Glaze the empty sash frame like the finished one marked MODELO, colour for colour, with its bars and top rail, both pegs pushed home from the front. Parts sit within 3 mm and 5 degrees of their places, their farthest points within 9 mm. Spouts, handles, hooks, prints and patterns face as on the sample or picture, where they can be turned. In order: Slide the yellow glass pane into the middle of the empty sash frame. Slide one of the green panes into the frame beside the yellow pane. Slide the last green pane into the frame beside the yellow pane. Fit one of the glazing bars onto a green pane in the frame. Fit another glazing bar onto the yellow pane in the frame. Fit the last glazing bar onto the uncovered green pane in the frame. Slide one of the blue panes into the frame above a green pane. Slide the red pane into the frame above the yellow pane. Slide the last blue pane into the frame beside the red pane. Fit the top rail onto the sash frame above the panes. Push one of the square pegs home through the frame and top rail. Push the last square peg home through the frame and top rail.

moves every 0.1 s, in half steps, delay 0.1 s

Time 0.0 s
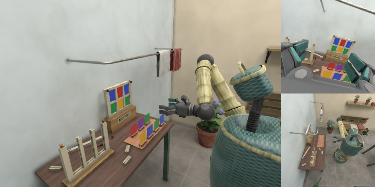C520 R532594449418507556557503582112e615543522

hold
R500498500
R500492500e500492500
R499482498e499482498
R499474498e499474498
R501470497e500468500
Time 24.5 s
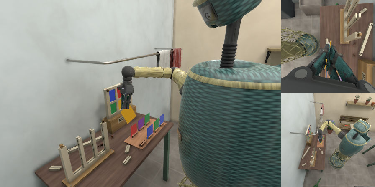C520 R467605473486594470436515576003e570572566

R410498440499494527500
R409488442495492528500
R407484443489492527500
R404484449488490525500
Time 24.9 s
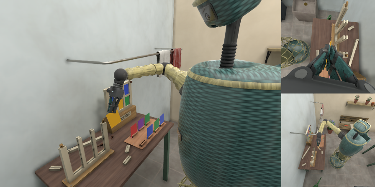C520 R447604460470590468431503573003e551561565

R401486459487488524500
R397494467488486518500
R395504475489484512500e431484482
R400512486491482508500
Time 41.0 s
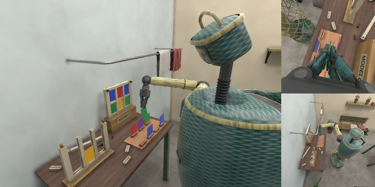C520 R497634539483588457416509553003e626601553

R426456427496500508500
R426458425496500508500
R425458423496500508500
R424460421494500509500
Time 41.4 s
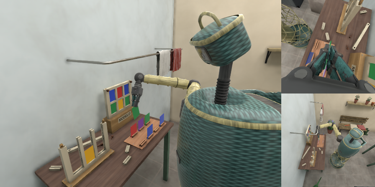C520 R478623522479586454415507553003e605600561

R426462420493500507500e422488520
R427462422495500506500
R427464422495502506500
R427464422495502506500
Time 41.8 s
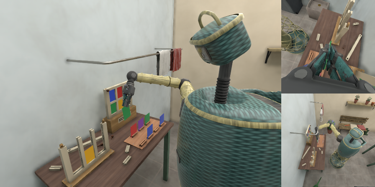C520 R464615507476584451415506552003e590598564

R428464423495500506500
R428466423495500506500
R428466423495502506500
R426468425495502506500
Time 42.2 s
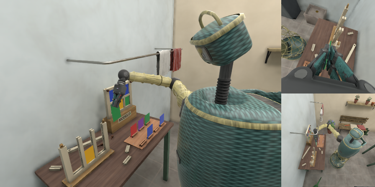C520 R448607489473581448415505552003e569596566

R426470425495502506500
R427470422495502506500
R427470419495502506500
R428478416
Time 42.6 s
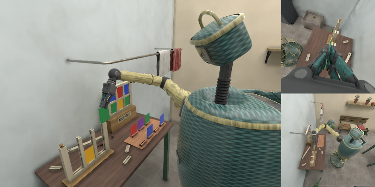C520 R432601472469578445415504553003e548592564

R426490417498502504500e399488473
R424502419e401492469
R426510420501502502500e403490465
R427516419504504502500e400490457
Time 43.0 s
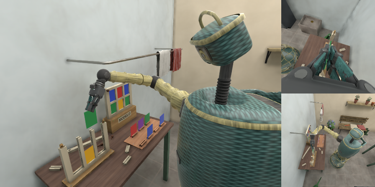C520 R416598453468576444416503553003e525588558

R427522419504504502500e406494455
R433526424504502502500e416494456
R441526436506502501500e423496456
R458520454e445498465
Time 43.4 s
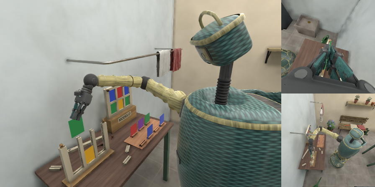C520 R401602436467578447416502555003e504586548

R473514472503502501500
R489506491501502502500
R497502499
hold
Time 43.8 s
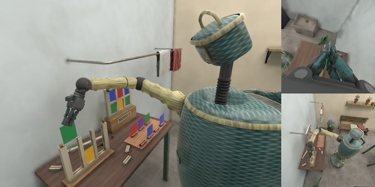C520 R394605428466579449417500556003e495586543

hold
hold
hold
hold
R501498502
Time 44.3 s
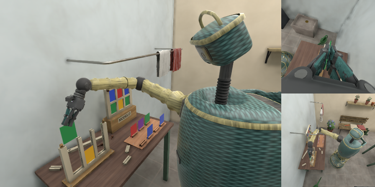C520 R394605428466579449417500556003e496586543

hold
hold
hold
R502504496
R504508495
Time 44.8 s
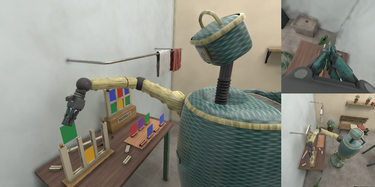C520 R394605429466579449417500556003e496586543

R502514496
R501516497
R502516499
R502514499
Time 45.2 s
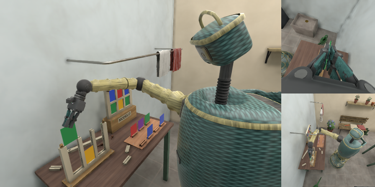C520 R395608428466579449417500556003e496587543

R502508499
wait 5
R501498497
hold
hold
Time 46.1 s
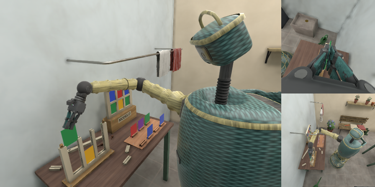C520 R395610428466579449417500556003e496588544

hold
R501512497
R501528497
R500552500
R502570499502500499500
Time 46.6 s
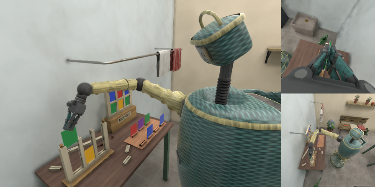C520 R395613428466579449417500556003e496588544

R499570496513500491500
R497560492523500484500e458500471
R497552492530500480500e444492458
R496552491535500476500e437486451
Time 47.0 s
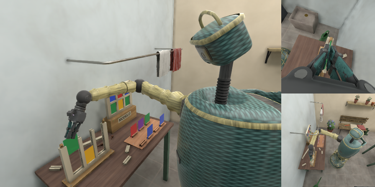C520 R394629428471586457417500556003e490590540

R495550489536500478500
R494552487535500481500
R495560486536502489500
R496564488538502498500
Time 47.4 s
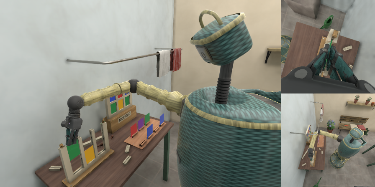C520 R394638427483596477417499556003e481587532

R498562487537500511500
R499556488530500523500
R499556488520498522500e484512484
R499558488514496517500e488522489
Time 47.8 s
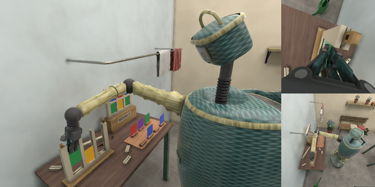C520 R394650426476597502420479556005e474585524

R499558491510496510500
R499550491
R499536491499496503500
R499524491
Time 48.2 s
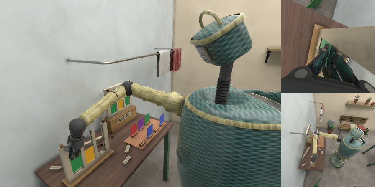C520 R394662426469595510422469554005e472589523

R499514491
hold
hold
R498504489499496503516
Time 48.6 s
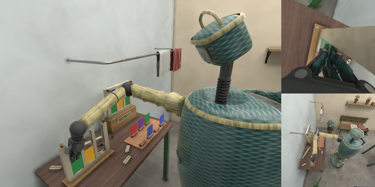C520 R394665426469595510422469554005e472590522

hold
hold
R500498500
R505490504
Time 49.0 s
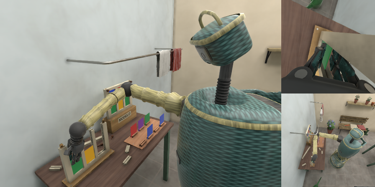C520 R394665424468594509421468553022e471591522

R506480501
R518466490
R537452477
R556446471e505482504
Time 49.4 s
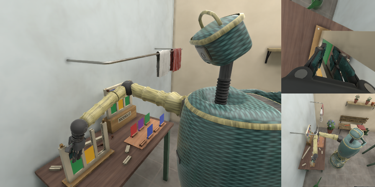C520 R398658423468594509421468553022e473587523

R568446472498500501500
R573448493497498502513
R571448529493498505500
R569446557492498506500
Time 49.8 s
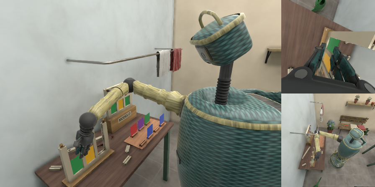C520 R414647422465594506422467553035e480583530

R565446569490498507500e598502583
R562450572490498507500
R558456574492498506500
R553458580492498506500
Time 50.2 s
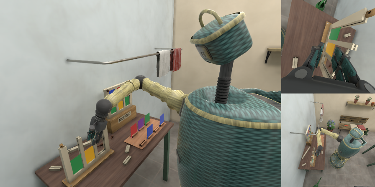C520 R426637436460592499422467554035e496583543

R550462587493500507500
R545468590493500507500
R539474595495500506500
R535480597495500506500
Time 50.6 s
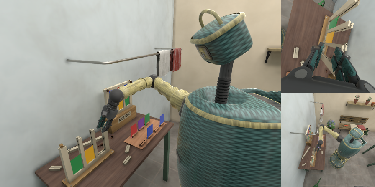C520 R436629455455589494424465555035e524586558

R534486598496500508500
R535492597497502507500
R537498599499502506500
R538502598499500506500
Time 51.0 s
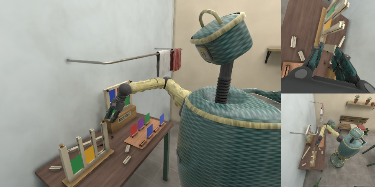C520 R445627480449586491427463557035e561595566

R541508595499500506500
R545514593498500504500
R546520592498500504500e618530484
R548524591
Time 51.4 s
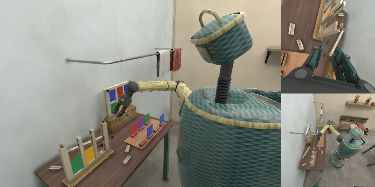C520 R453629499447584490428461557035e582602565

R550526590498500501500
R552526586496500501500
R553530585493498497500
R556530581491498494500
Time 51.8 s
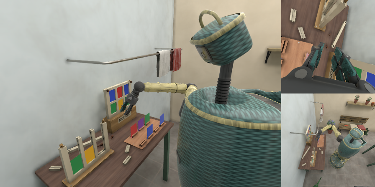C520 R464635519446583487428462558035e606608560

R558532581490498492500
R562534579489496491500
R562536576486496490500e555508474
R562536576485496489500
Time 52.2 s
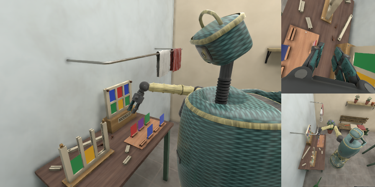C520 R477642537451584478424471559035e622614553

R562536576484496491500
R561536574484496491500
R564536575484496491500
R563536573484494491500
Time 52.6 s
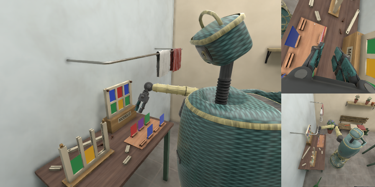C520 R492651556458583464420485559035e633617548

R563538573483494493500
R560536570483496493500
R555532562485496493500
R543522548489496495500
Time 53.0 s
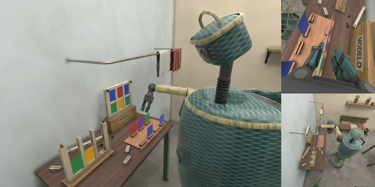C520 R504659571463580453418495557035e635619546

R529514531494498495500e493494505
R516506513498498497500e498488504
Re493496505
hold
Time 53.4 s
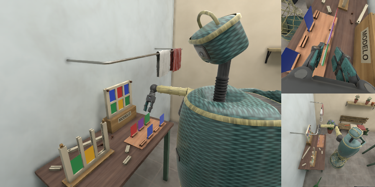C520 R510663579466578448417500555035e635618546

hold
hold
hold
hold
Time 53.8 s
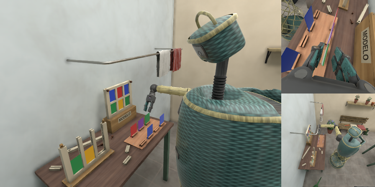C520 R510662578466579448417500555035e636618546

R498494489
R498494487
hold
R499500496
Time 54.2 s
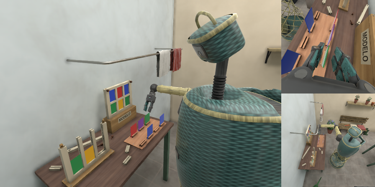C520 R510661576466579449417500555035e637618545

hold
hold
hold
R498512501
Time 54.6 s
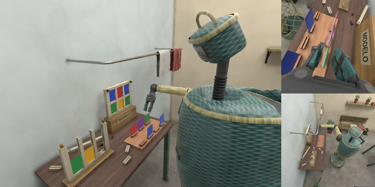C520 R510661576466579449417500555035e637618545

R500524500
R500536500500502500500
R500542500
R500538500499502498500
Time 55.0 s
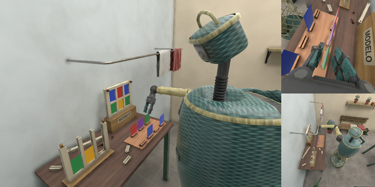C520 R509666576465579449417500556035e636619545

R500530500
R498516501
hold
hold
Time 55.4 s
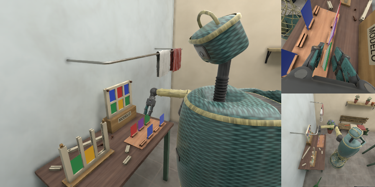C520 R509671576466579449417501556035e635620545

R501500497501500502465
R501500497
hold
hold
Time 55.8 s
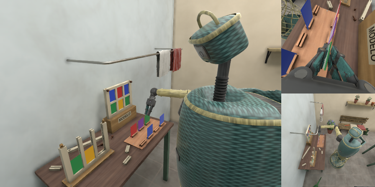C520 R509672576465579449417500556003e636621545

hold
hold
hold
hold
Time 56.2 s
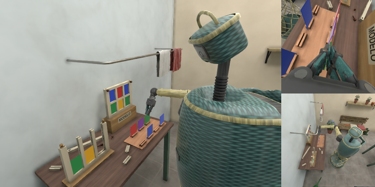C520 R509672576465579449417500556003e636621545

hold
hold
R500502500
R501504502
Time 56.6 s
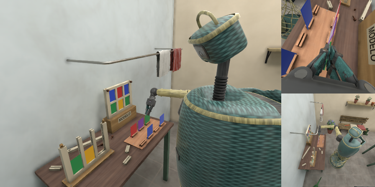C520 R509672576465579449417500556003e636621545

R501504502
R500504500
hold
hold
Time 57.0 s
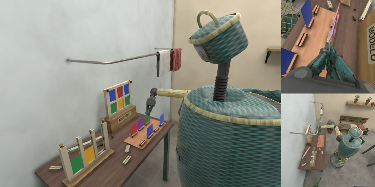C520 R509672577465578449417500556003e636621545

R500492500
R500476500501500497500
R502452492501500494500e494478509
R504430478502500492500
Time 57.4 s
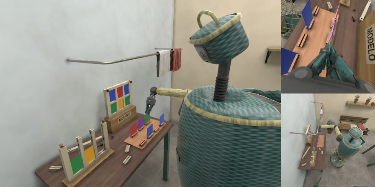C520 R509668577466579449418500557003e635620545

R509418457503498483500
R508414441505498479500
R497420425502498482500
R483426415500498486500
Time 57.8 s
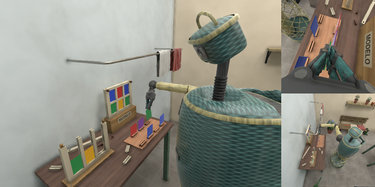C520 R511651568476584452418509556003e637613546

R469436412497498492500e474482518
R459446412e468486520
R451452412494500502500
R448456414491502504500
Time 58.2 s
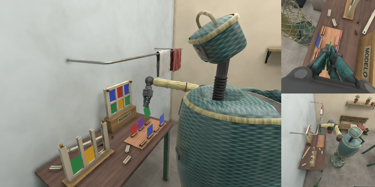C520 R504638549481585451418513555003e633608549

R446458418491502504500
R444460422492500503500
R444462422491500504500e453490523
R443462425491502504500
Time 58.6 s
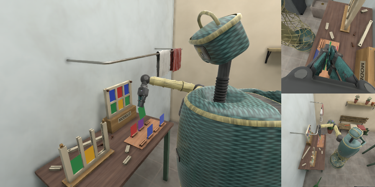C520 R493628530479582447418515555003e624609554

R444460427491502504500
R444460429492502503500
R441460429491502501500
R442462430491502501500
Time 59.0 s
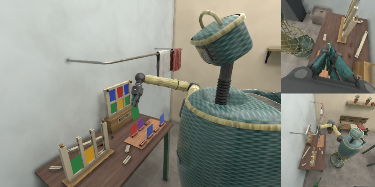C520 R481618512477578443418516555003e611606559

R441460429489502502500
R439456423489502502500e426480519
R439456418491502501500e422474517
R438460417493502500500
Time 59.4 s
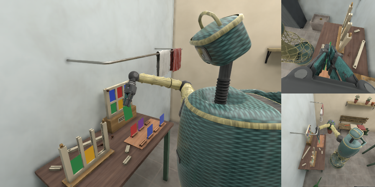C520 R466609495476574437419520555003e590602564

R433464420495502503500
R426470425498502504500
R419480435502502506500
R411490445508500509500
